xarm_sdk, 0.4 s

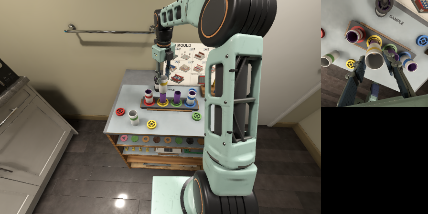R 578 131 234, 0 -1 -100, 66 -75 0, 46. Base. Camera -3 136 685, 64 1 -77, 2 -100 0
arm.set_servo_cartesian([577.8, 130.8, 234.0, 179.9, 0.3, 41.2])
arm.set_gripper_position(286)
base.move(0.0, 0.0, 0.0)

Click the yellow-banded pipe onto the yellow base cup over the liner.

arm.set_servo_cartesian([577.8, 131.7, 207.5, 179.9, 0.3, 41.2])
arm.set_gripper_position(221)
base.move(0.0, 0.1, 0.0)
